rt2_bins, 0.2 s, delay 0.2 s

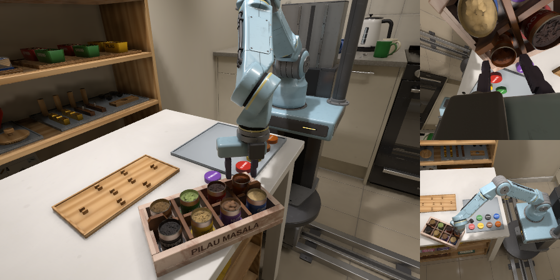R 654 110 78, 0 0 -100, 62 -78 0, 47. Base. Camera 1078 299 400, -72 -52 -46, -56 82 -3

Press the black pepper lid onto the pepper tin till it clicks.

0 100 113 128 137 113 70 65 128 128 128
